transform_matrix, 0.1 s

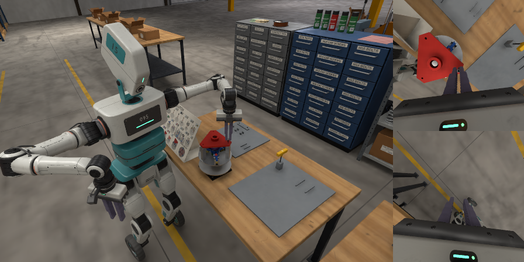R 399 -328 1028, 0 0 -100, -86 -50 0, 30. L 399 346 1043, 0 0 -100, 76 65 0, 9. Base. Camera 1042 -475 1789, -61 56 -56, 70 72 -5
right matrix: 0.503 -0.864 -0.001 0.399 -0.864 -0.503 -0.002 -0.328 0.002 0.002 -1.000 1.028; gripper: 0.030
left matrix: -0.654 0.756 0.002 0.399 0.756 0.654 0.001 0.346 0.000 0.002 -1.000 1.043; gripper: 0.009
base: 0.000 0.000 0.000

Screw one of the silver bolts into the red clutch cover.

left matrix: -0.654 0.756 0.002 0.399 0.756 0.654 0.001 0.347 0.000 0.002 -1.000 1.040; gripper: 0.000
